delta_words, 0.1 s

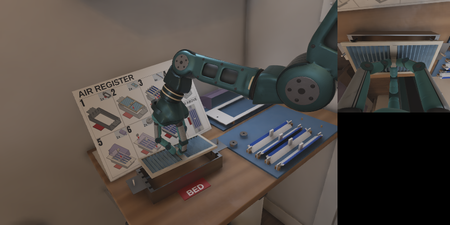R -25 423 533, 8 99 -13, 100 -8 0, 9, tips 0 -13 152, 12 7 152, -10 6 151. Base. Camera 525, -6 49 87, 99 12 0

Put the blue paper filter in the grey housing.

R right 1 down 7 away 1 tipaway 0 close 9t501514492i482486487m515491491 B500500500
